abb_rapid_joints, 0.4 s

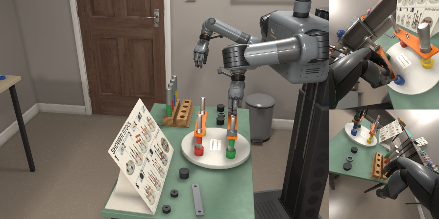R joints -23 42 44 113 87 -98 -59, 322 -524 233, 0 0 -100, 65 76 0, 49, tips 16 14 123, 27 80 124, 6 80 125, -13 40 67. L joints 87 11 -99 120 84 -106 -161, 298 -40 173, 0 0 -100, -33 -94 0, 29, tips 18 -23 123, 25 -67 124, 6 -69 124, -14 -43 57. Torso joints 718. Base. Camera 800 1314 916, -12 -88 -46, -99 15 -3
T_ROB_R: MoveAbsJ [-23.2,41.7,44.5,112.7,86.8,-98.4,-59.4], vmax, fine, tool0;
T_ROB_R: g_MoveTo 49.4;
T_ROB_R: Set_thumb [16.4,14.0,123.3];
T_ROB_R: Set_index [26.6,79.9,124.2];
T_ROB_R: Set_middle [5.6,80.0,124.7];
T_ROB_R: Set_ring [-13.1,40.0,66.5];
T_ROB_L: MoveAbsJ [87.0,11.4,-99.1,120.0,84.3,-105.5,-161.1], vmax, fine, tool0;
T_ROB_L: g_MoveTo 28.9;
T_ROB_L: Set_thumb [17.6,-22.7,123.3];
T_ROB_L: Set_index [25.4,-67.4,124.2];
T_ROB_L: Set_middle [5.6,-68.8,124.2];
T_ROB_L: Set_ring [-13.5,-42.6,56.6];
Set_torso [717.7];
Set_base [0.0,0.0,0.0];

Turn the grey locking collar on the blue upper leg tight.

T_ROB_R: MoveAbsJ [-23.3,41.7,44.5,112.9,86.7,-98.4,-59.3], vmax, fine, tool0;
T_ROB_R: g_MoveTo 49.8;
T_ROB_R: Set_thumb [16.5,14.1,123.4];
T_ROB_R: Set_index [26.8,80.8,124.2];
T_ROB_R: Set_middle [5.6,80.3,124.1];
T_ROB_R: Set_ring [-13.2,40.0,66.7];
T_ROB_L: MoveAbsJ [89.8,11.2,-100.3,120.4,86.4,-102.9,-159.9], vmax, fine, tool0;
T_ROB_L: g_MoveTo 31.9;
T_ROB_L: Set_thumb [17.5,-21.6,123.3];
T_ROB_L: Set_index [25.4,-69.2,124.2];
T_ROB_L: Set_middle [5.6,-70.6,124.3];
T_ROB_L: Set_ring [-13.4,-42.2,56.9];
Set_base [0.1,0.0,0.0];
